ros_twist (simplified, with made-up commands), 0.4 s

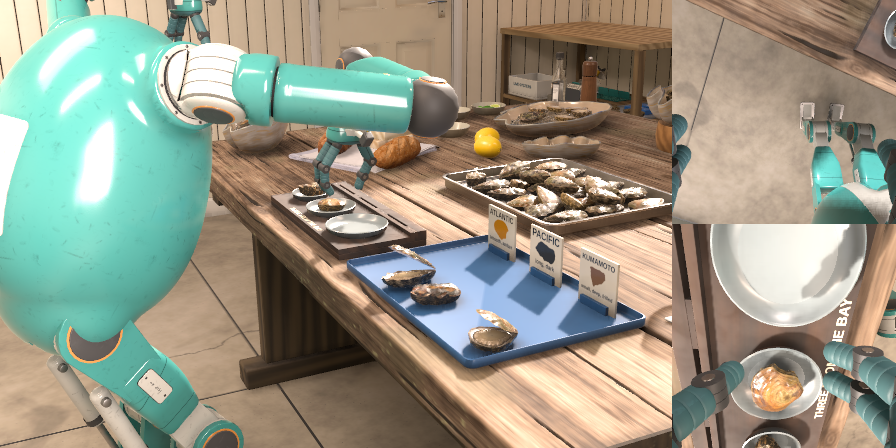R 417 -134 98, -4 16 -99, -97 21 7, 55, tips 0 -37 145, 12 35 147, -12 35 147. L 355 280 330, 0 0 -100, 0 -100 0, 126, tips 0 75 145, 12 -74 147, -12 -74 147. Base. Camera -635 -1291 531, 63 71 -31, 74 -67 -4

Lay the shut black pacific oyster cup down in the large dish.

right_twist: {linear: {x: -0.080, y: -0.211, z: 0.027}, angular: {x: -0.09, y: -0.03, z: 0.67}}
right_gripper: {position: 0.049}
right_thumb: {thumb_x: 0.000, thumb_y: 0.003, thumb_z: -0.001}
right_index: {index_x: 0.000, index_y: -0.004, index_z: -0.001}
right_middle: {middle_x: 0.000, middle_y: -0.007, middle_z: 0.001}
left_twist: {linear: {x: 0.000, y: 0.000, z: 0.000}, angular: {x: 0.00, y: 0.00, z: 0.00}}
left_gripper: {position: 0.126}
left_thumb: {thumb_x: 0.000, thumb_y: 0.000, thumb_z: 0.000}
left_index: {index_x: 0.000, index_y: 0.000, index_z: 0.000}
left_middle: {middle_x: 0.000, middle_y: 0.000, middle_z: 0.000}
cmd_vel: {linear: {x: 0.000, y: 0.000}, angular: {z: 0.000}}
